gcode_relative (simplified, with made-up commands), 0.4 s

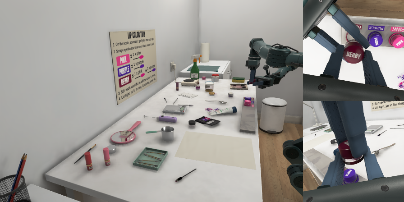R 448 -47 114, 66 75 0, 75 -66 0, 31. L 448 -48 140, 2 1 -100, 15 99 1, 33. Base. Camera 467 1334 458, 41 -85 -32, -91 -42 -5

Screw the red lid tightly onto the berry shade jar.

T1 G91 G1 X0.0 Y0.0 Z0.0 A0.0 B0.0 C-0.2 S46.3
T2 G91 G1 X0.0 Y0.0 Z0.0 A0.0 B0.0 C0.0 S1.2
